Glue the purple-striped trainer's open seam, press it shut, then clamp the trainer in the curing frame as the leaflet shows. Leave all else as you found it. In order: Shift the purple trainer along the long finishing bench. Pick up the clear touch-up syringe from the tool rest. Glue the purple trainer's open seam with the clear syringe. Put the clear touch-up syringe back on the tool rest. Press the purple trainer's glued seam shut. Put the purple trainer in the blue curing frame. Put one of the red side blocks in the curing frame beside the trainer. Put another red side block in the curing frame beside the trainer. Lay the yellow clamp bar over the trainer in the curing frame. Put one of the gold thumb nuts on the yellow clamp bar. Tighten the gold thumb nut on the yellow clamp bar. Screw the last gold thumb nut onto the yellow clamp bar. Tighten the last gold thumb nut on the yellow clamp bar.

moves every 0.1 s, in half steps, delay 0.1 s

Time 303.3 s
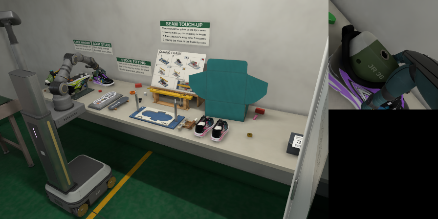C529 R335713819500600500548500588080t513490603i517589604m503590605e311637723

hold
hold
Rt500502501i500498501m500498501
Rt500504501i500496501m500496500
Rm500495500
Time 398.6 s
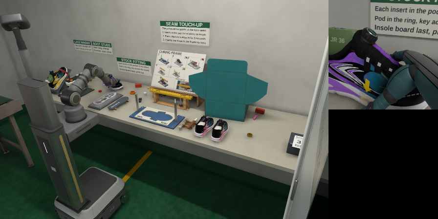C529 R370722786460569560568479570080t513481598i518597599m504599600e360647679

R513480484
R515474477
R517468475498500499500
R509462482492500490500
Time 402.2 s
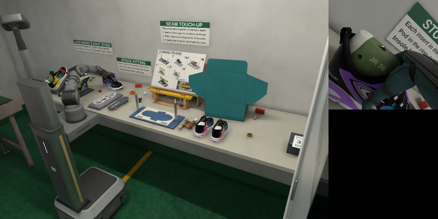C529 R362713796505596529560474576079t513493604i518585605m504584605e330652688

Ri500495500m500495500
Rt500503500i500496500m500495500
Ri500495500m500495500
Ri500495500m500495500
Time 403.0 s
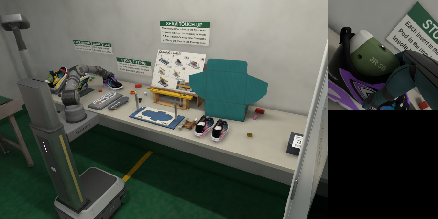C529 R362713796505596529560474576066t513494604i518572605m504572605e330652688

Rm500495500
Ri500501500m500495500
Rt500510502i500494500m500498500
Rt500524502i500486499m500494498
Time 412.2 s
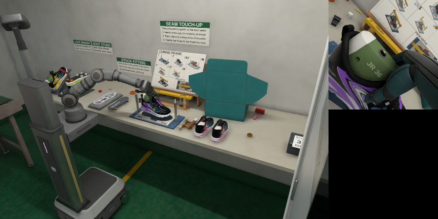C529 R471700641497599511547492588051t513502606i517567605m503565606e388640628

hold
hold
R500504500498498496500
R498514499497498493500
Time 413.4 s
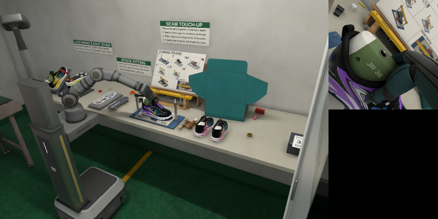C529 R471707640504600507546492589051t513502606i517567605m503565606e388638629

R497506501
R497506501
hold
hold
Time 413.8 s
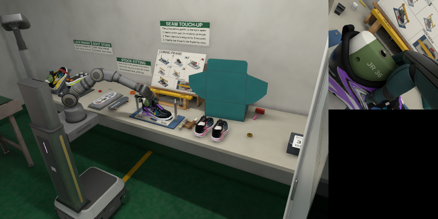C529 R471709640504600507545492589051t513502606i517567605m503565606e388639629

R500496500
hold
hold
R500498500t500525498i500484497m500494498
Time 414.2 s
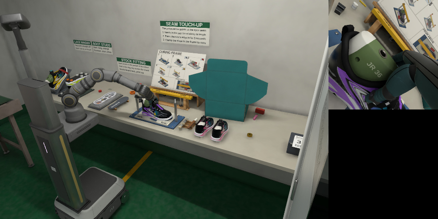C529 R471709640504600507546492589051t513502606i517567605m503565606e388639629

R499496502t500508501i500494500m500498500
R499494502t500499500i500501500m500501500
R499492502t500499500i500501500m500502500
R500492500t500499501i500502500m500502500
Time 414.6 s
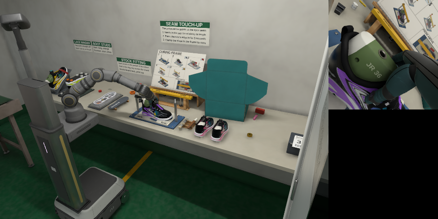C529 R471709640504600507546492589055t513500605i517569605m503566606e388639629

R500490500t500498500i500502500m500503500
R500482500t500495499i500507500m500507500
R500470500t500486495i500517499m500517499
R499452502t500488495i500514500m500519499
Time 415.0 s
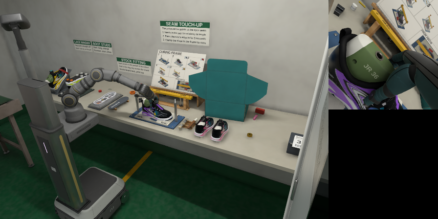C529 R471707640504600507546492589063t513497605i517573606m503571606e388639629

R499436502t500492497
R499426502t500498500i500504500
R499424502t500501501
R500432500t500503501e489488505
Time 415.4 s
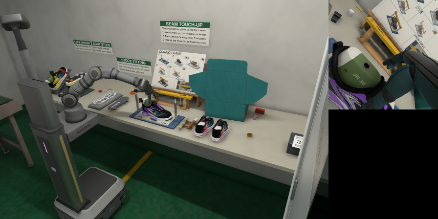C529 R471697640504600507546492589080t513487602i517586605m503588605e386636629

R500444500t500504501
R500464500t500503501
hold
hold
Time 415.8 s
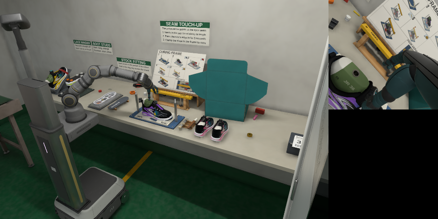C529 R471688640504600507546492589080t513490603i517586605m503588605e384634630

hold
Rm501500500
hold
hold
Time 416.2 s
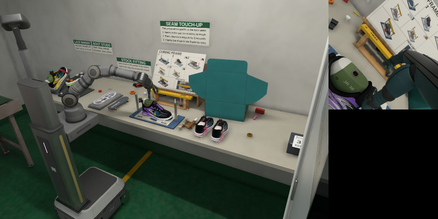C529 R471688640504600507546492589080t513491604i517586605m503588605e384634630

hold
R502500501
hold
hold
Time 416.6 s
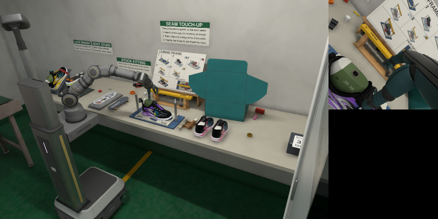C529 R471688640504600507546492589080t513491604i517586605m504588605e384634630

hold
R497464508489510505500t500503501i500499500m500497500
R488434518480520513500t500507502m500498501
R465430546472530517500t500502501m500497500
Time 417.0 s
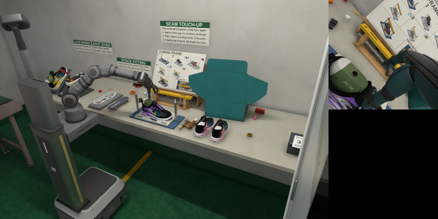C529 R471687640504600506546493588080t513492604i517585605m504588605e384634630

R437454573471534522500t500504501m500499500
R416482595472536520500t500507501i501500500m500498500
R406492606475536520500t500512502i500498501m500497501
R402498608479534517500t500497499i500503499m499500500
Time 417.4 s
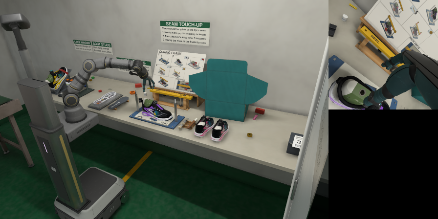C529 R461678652491599490563514577071t513499606i518581607m504585605e375626639

R401500607484534513500
R401500607491536511500
R399500606496536507500
R400498604500536500500e416470504
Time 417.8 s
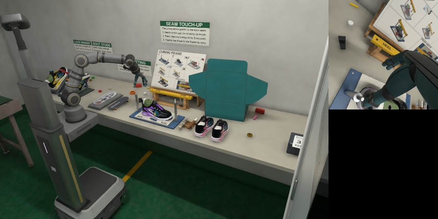C529 R445678669481597484575525561077t513495605i517584606m503585605e360619646

R400498604503536495500
R399498606506536487500
R397500605510536481500
R396500604510534473500
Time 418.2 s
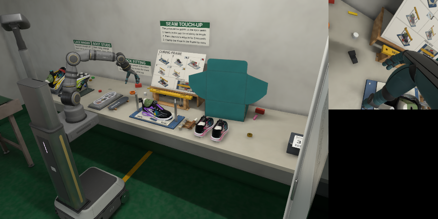C529 R428678686482598489587521545078t513494604i517584606m503585605e347614646

R398500600513534470500
R403500596513532466500
R408500592513530463500
R414498587510528459500
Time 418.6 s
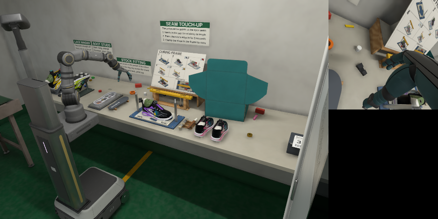C529 R412678702498600498596503528078t513494604i517584606m503585605e338611638

R419498583509526458500
R425498577510526456500
R428500572509524458500
R436500563508520462500
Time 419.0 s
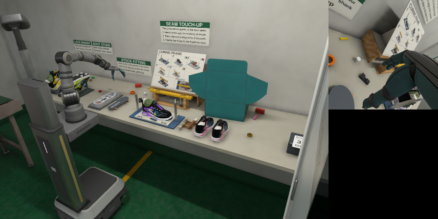C529 R400678716521598501597479513078t513494604i517584606m503585605e334611641

R449500552505518470500
R468500534
R485500516503506492500
hold
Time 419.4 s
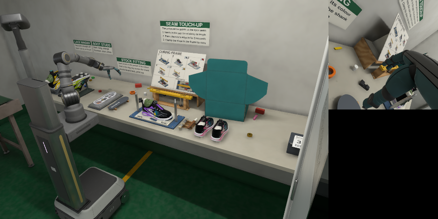C529 R392678724537593501593463504078t513494604i517584606m503585605e326615651

hold
hold
R503500499500500500500
B503497500
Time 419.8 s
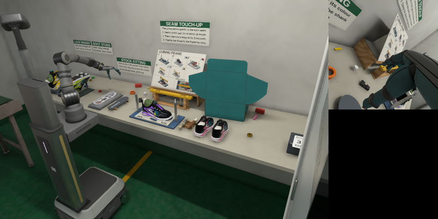C529 R391678724537593501593463503078t513494604i517584606m503585605e326615651

B512491501
B523483502
B527480502
B520484502
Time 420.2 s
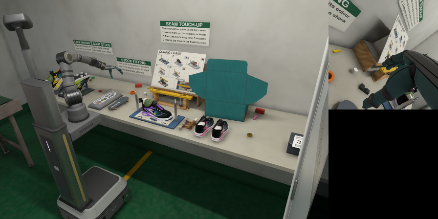C529 R398678727538593502593462503078t513494604i517584606m503585605e330615653

hold
hold
hold
R500500500
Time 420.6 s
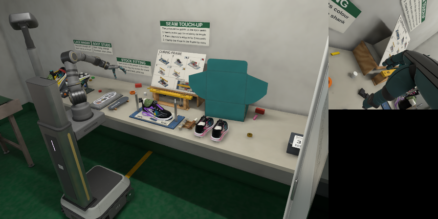C529 R402678729537593502593463503078t513494604i517584606m503585605e336615655

hold
hold
hold
R521520526512498508500
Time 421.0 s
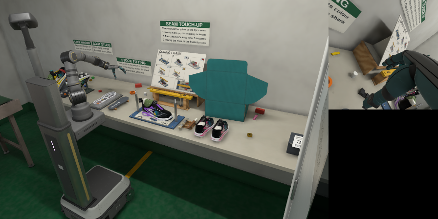C529 R402678729537593502593463503078t513494604i517584606m503585605e336615655

R540540553523496515500
R556558575532494521500
R559564585535492523500
R562564584537492524500
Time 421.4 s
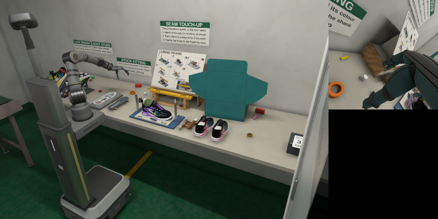C529 R406683735532594511595468502078t513494604i517584606m503585605e336618661

R561564586537492524500
R562566584538492525500
R562566584537492524500
R560564580537492524500
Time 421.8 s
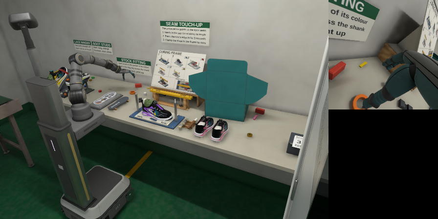C529 R416695752516593533598483501078t513494604i517584606m503585605e342625672

R557560576535492523500
R549552568530494520500
R542546559527494518500
R534536546522496514500
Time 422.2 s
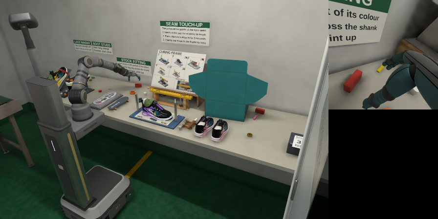C529 R424705764504587549600495502078t513494604i517584606m503585605e353633680

R527526535518496509500
R517514521511498505500
hold
R503502502
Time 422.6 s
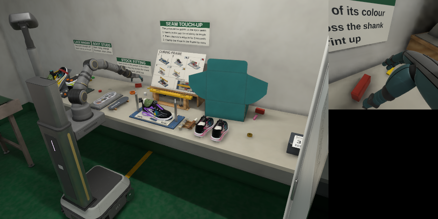C529 R428709770498582557600499504078t513494604i517584606m503585605e361639682

hold
hold
hold
hold
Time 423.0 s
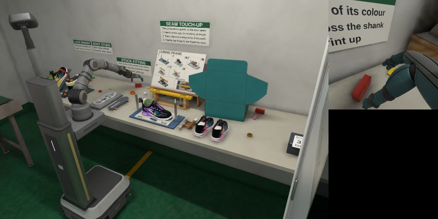C529 R429709770498582557600500504078t513494604i517584606m503585605e361640683

R501498498
hold
hold
R503528521
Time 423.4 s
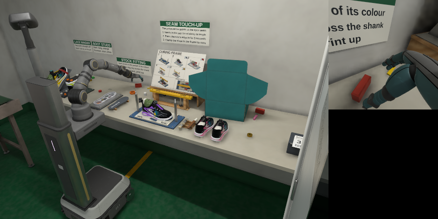C529 R429709770498582557600500504078t513494604i517584606m503585605e361640683

R504556541500498500500
R504574553
R502568547
R500552536502498501500
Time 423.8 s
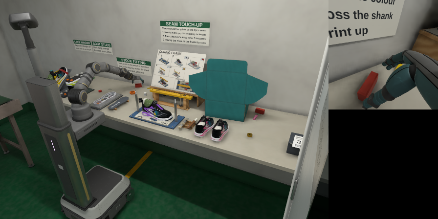C529 R429717776498582557600500505078t513494604i517584606m503585605e363647686

R500538526
R500522514
R500510507
hold
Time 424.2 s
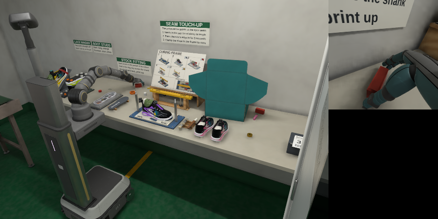C529 R429724781497582557600500505078t513494604i517584606m503585605e365656689

hold
hold
Rt500503500i500498500m501497500
Rt500506500i500496500m501495500
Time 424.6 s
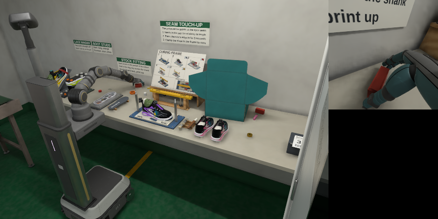C529 R429724781497582557600500505078t513494604i517584606m503585605e365656689

hold
Rt500505500i500497500m500495500
Rt500505500i500497500m500495500
Rt500505500i500497500m500495500
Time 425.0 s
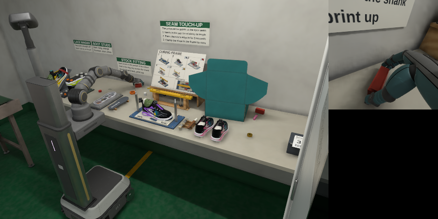C529 R429724781497582557600500505066t513501604i517580606m504579605e365656689

Rt500505500i500497500m500495500
Rt500505500i500497500m500495500
Rt500501500i500497500m500499500
Ri501497500
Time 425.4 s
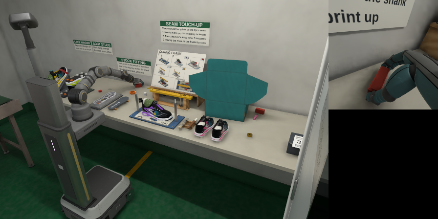C529 R429724781497582557600500505058t513505604i517576606m504575605e365656689

Ri501497500m500501500
Ri500501500m500499500
Rt501516499i499493500m500495499
Rt502530496i499483499m500490499
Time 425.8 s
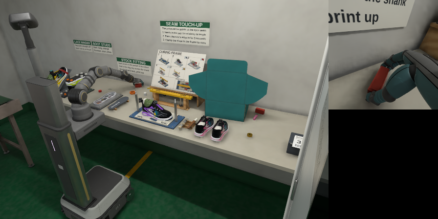C529 R429724781497582557600500505058t513504604i518575606m504575605e365656689

R501496498t503538491i499475497m500486498
R501484498
R503466499t502537490i500474496m500484497
R502438501
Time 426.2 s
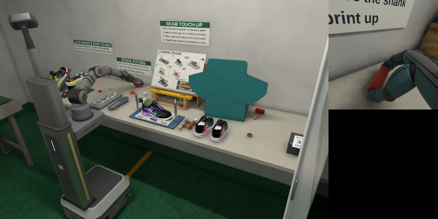C529 R429723781497582557600500505054t513508605i517574606m503574605e365656689

R502412501
R501386498
R501372496
R503364488501502498500
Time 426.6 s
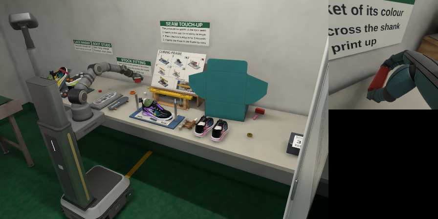C529 R429709781497582557600500505054t513508605i518574605m503574605e366650687

R505368474499504497500
R515396441501508491500
R523428407503512488500
R530464378503516485500
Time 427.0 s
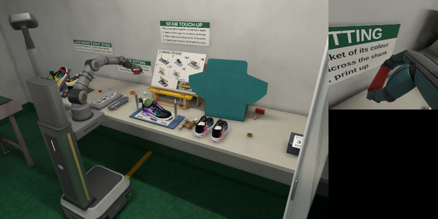C529 R430690778499582558600498504054t513508605i518574605m503574605e364639681

R532484365504518483500
R534496362504520483500
R534500362503520485500
R534500362503520485500
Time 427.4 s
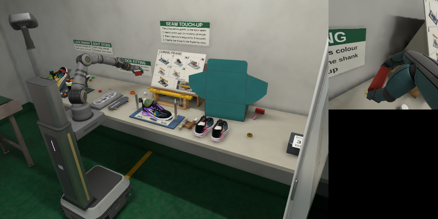C529 R436686754514579559599488493054t513508605i518574605m503574605e354627673

R534502362502520487500
R533500363501518488500
R534498365499518490500
R534498365501520491500
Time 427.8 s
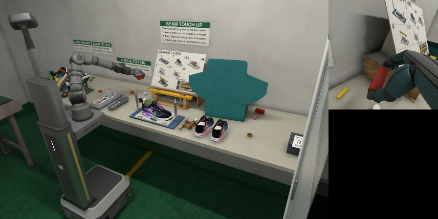C529 R441686732526577558597481482054t513508605i518574605m503574605e343624671

R534500365500520493500e466510508
R534500365502520494500e477508506
R534500365499520497500e492502502
R536498366500520500500
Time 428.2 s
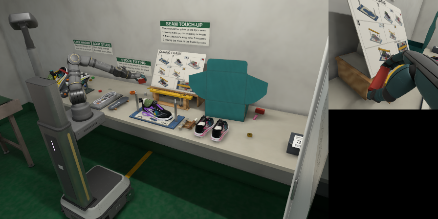C529 R446686712534576555594478473054t513508605i518574605m503574605e337625672

R537500364499520502500
R537500364501518503500
R537500364499518504500
R534500365500518507500
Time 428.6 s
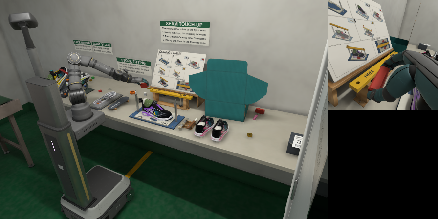C529 R453686687540576551590478462054t513508605i518574605m503574605e339623670

R534500365501520510500e547466447
R537500364502520511500e551466433
R537500364504520512500e554464418
R537500364503520514500e557464396
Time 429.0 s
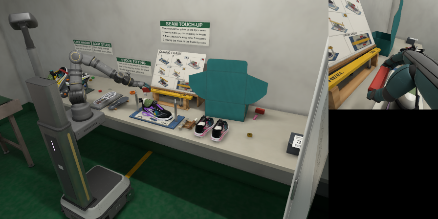C529 R458686665541578548586483452054t513508605i518574605m503574605e347618662

R536500366504518515500e552466381
R535498375504518515500e544478390
R535494382504516512500e537492429
R533502385504516512500e544506484
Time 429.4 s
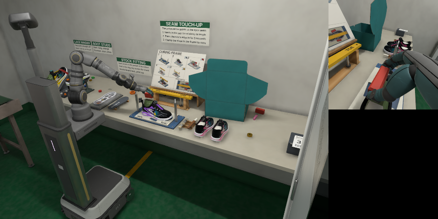C529 R463687646539580546583491444054t513508605i518574605m503574605e356612644

R530524386503516514500e563522525
R523558403503514514500e578532542
R517586434502510511500e584542543
R509598468e578546542
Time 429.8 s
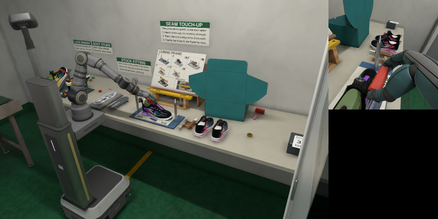C529 R469691626537582544577499437054t513508605i518574605m503574605e365614644

R503594488e566548541
R501578496
R499558497
R500536500
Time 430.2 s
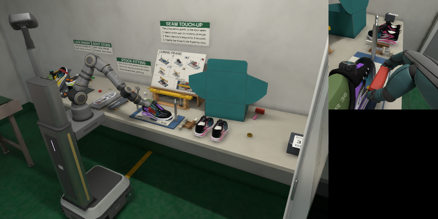C529 R469706623536582544577501436054t513508605i518574605m503574605e376622651

R500518500
hold
hold
hold
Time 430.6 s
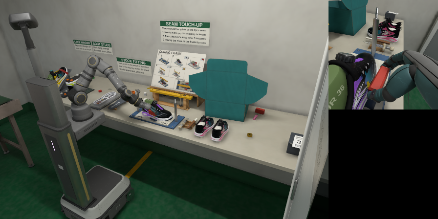C529 R469709623537582544577500436054t513508605i518574605m503574605e379625653

hold
hold
R501498503
hold
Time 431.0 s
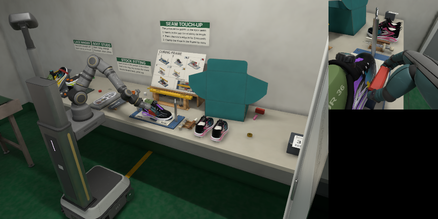C529 R469709623537582544577500436054t513508605i518574605m503574605e379625653

Rt503537490i499475496m501485498
R501500503
hold
hold
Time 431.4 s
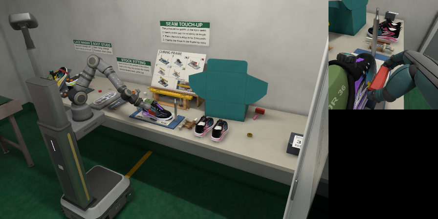C529 R469709623537582544577500436053t513508605i517574605m504574605e379625653

hold
R499524502
R496546502501498498500
R496554502
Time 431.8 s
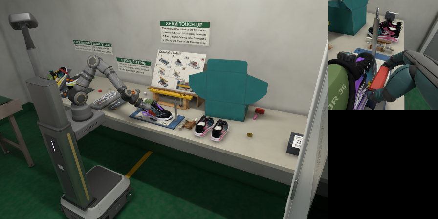C529 R469711623537582544577500436053t513508605i517574605m504574605e379625653

R497546501
R500530500
R500522500
R500516500
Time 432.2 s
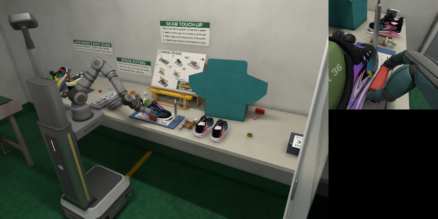C529 R469718623537581545577500436053t513508605i517574605m504574605e384631656

R500514500
R500512500
R500512500
R500510500
